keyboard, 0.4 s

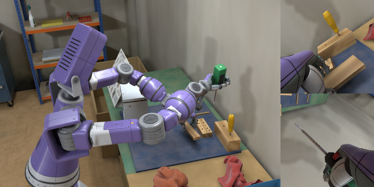R 365 718 1330, 99 6 10, -10 4 99, 0, tips 15 45 120, 20 53 120, 3 47 121, -11 44 115. L 210 1062 1468, 5 100 3, -96 5 -28, 33, tips 17 -21 125, 24 -69 126, 4 -69 124, -12 -68 121. Base. Camera 1999, -3 49 87, 100 6 0

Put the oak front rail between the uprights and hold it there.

R> thumb -1 0 0 index 1 8 6 L> r1 x15 B -4 3 0.1
